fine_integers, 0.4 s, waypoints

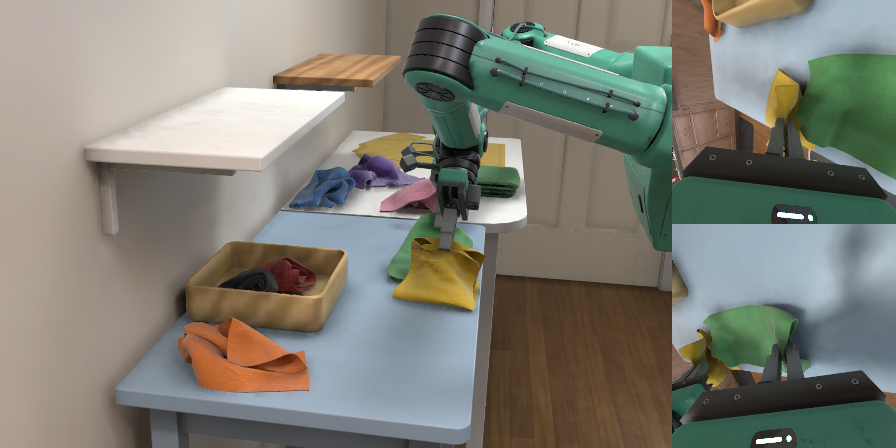R 480 -126 841, 6 48 -88, -11 -87 -48, 8. L 454 95 873, 6 65 -76, -6 -75 -66, 3. Base. Camera 376 1408 1328, 19 -93 -31, -98 -21 1
47995,-12630,84095,-26365,1594,-379,804,45443,9476,87293,-24253,1079,-483,324,0,0,0

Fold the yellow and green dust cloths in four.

47998,-12840,84130,-25473,1528,-451,511,45442,9377,87329,-23509,1037,-521,2068,4,-7,4
